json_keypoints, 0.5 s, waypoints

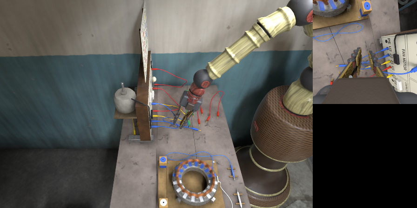R 685 123 147, 33 10 -94, 93 -22 30, 23. Base. Camera 764 782 984, 3 -68 -73, -100 -1 -3
{"arm": {"points": [645.5, 111.7, 259.3, 665.6, 127.9, 140.2, 704.9, 118.5, 153.2]}, "base": [0.0, 0.0, 0.000]}

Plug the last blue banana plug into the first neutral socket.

{"arm": {"points": [566.3, 65.2, 245.0, 571.2, 73.2, 123.5, 607.0, 93.9, 133.7]}, "base": [0.2, 0.0, 0.000]}
